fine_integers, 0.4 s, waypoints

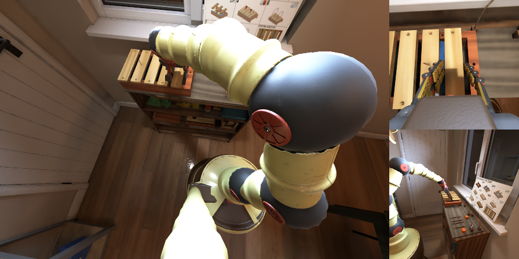R 554 346 106, 50 -1 -86, -2 -100 0, 58. Base. Camera 30 201 627, 36 4 -93, 12 -99 0
55372,34570,10576,30327,-284,8168,5806,0,0,0

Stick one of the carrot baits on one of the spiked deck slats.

55565,33874,14628,30325,-273,8172,4004,5,10,1
